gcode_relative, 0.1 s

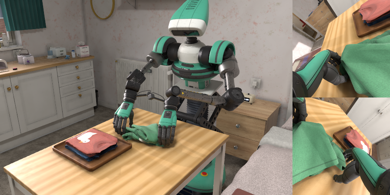R 679 7 16, 1 0 -100, 96 27 1, 60, tips 15 8 125, 21 83 125, 4 84 125, -12 84 122, -27 80 109. L 645 207 16, 1 -1 -100, -92 -39 0, 45, tips 15 -17 124, 21 -77 126, 4 -76 125, -12 -77 122, -28 -78 109. Base. Camera 1517 852 604, -72 -61 -33, -64 76 -2

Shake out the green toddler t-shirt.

T1 G91 G1 X0.0 Y0.0 Z0.0 A0.0 B0.0 C0.0 S52.0
T1 M100 (thumb) 0.0 1.8 0.0
T1 M100 (index) 0.0 -1.9 0.0
T1 M100 (middle) 0.0 -1.7 0.0
T1 M100 (ring) 0.0 -1.7 0.0
T1 M100 (little) 0.1 -3.7 0.0
T2 G91 G1 X0.0 Y0.0 Z0.0 A0.0 B0.0 C0.0 S36.4
T2 M100 (thumb) 0.0 -1.4 0.0
T2 M100 (index) 0.0 1.5 0.0
T2 M100 (middle) 0.0 2.6 -0.1
T2 M100 (ring) 0.0 1.6 0.0
T2 M100 (little) 0.0 2.4 0.0
